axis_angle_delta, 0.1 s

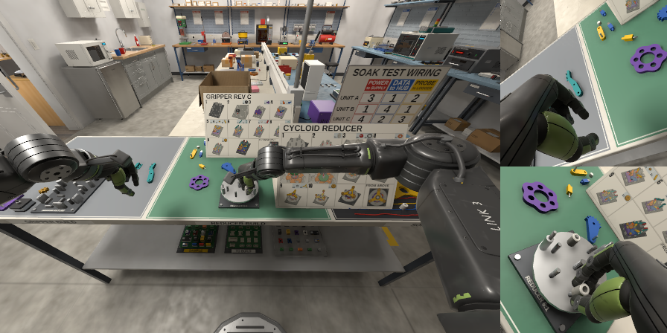R 498 12 950, -1 0 -100, 89 45 -1, 7, tips 15 35 125, 24 58 126, 7 58 125, -10 43 56, -22 42 51. L 433 346 1031, 1 0 -100, -99 -13 -1, 12, tips 15 -28 125, 15 -66 126, 6 -44 74, -10 -40 66, -21 -39 59. Base. Head 0 41. Camera 107 2 1401, 75 0 -66, 0 -100 0

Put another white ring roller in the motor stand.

right position: 0.0 0.0 -0.3; gripper: 0.0; thumb: 0.0 0.8 -0.2; index: -0.1 -0.5 -0.2; middle: 0.0 -0.3 -0.1; ring: 0.0 0.0 0.0; little: 0.0 0.0 0.0
left position: 0.0 0.0 0.0; rotation: 0.99 -0.13 0.04 0.1; gripper: 1.1; thumb: 0.0 0.0 0.0; index: 0.0 0.0 0.0; middle: 0.0 0.0 -0.1; ring: 0.0 0.0 0.0; little: 0.0 0.0 0.0
base: 0.0 0.0 0.0
head: 0.1 -0.1
